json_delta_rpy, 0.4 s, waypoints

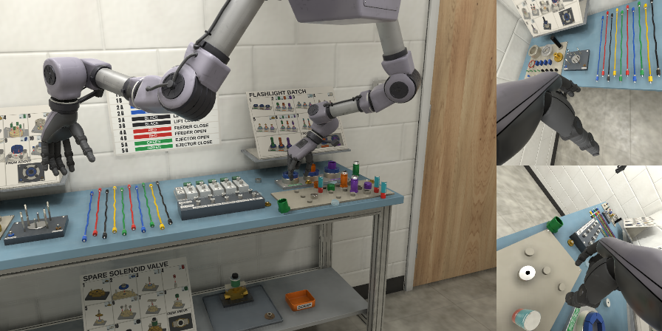R 307 -294 943, 20 -9 -98, 42 91 0, 37, tips 15 11 124, 24 81 126, 5 44 74, -11 40 66, -27 38 59. L 491 451 1141, -37 -5 -93, -93 -7 37, 96, tips 15 12 123, 26 -105 124, 5 -106 125, -16 -106 122, -40 -102 103. Base. Camera -441 945 1402, 60 -75 -28, -79 -62 -3

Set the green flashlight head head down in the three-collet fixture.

{"right": {"position": {"x": -21.7, "y": 94.9, "z": -3.0}, "rotation": {"roll": -2.6, "pitch": -6.0, "yaw": 31.7}, "thumb": {"thumb_x": 0.1, "thumb_y": 0.1, "thumb_z": 0.0}, "index": {"index_x": 0.1, "index_y": -0.1, "index_z": 0.0}, "middle": {"middle_x": 0.0, "middle_y": 0.1, "middle_z": -0.5}, "ring": {"ring_x": -0.1, "ring_y": 0.0, "ring_z": 0.1}, "little": {"little_x": -0.1, "little_y": 0.4, "little_z": 0.0}}, "left": {"position": {"x": 0.1, "y": 0.0, "z": 0.0}}, "base": {"forward": -0.1, "left": 0.1, "turn_left": 0.0}}
